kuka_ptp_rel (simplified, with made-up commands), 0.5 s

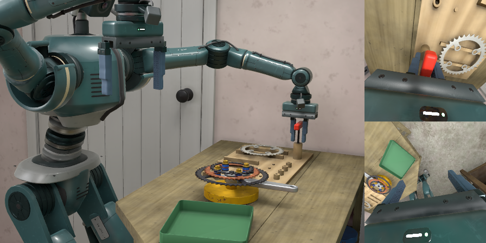R joints 145 58 -126 83 -64 106 -137, 435 -400 1205, 0 1 -100, -39 -92 0, 110. L joints 100 48 -122 50 111 -76 -93, 559 484 934, 0 0 -100, -100 0 0, 25. Torso joints 405. Base. Camera 945 -1261 1339, -42 89 -20, 90 43 1

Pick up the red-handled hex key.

R: PTP_REL {A1 0.05, A2 0.07, A3 -0.01, A4 0.06, A5 -0.02, A6 0.02, A7 0.00}
L: PTP_REL {A1 0.94, A2 0.24, A3 0.21, A4 0.38, A5 -0.34, A6 -0.93, A7 0.22}
L: GRIP(0.0)
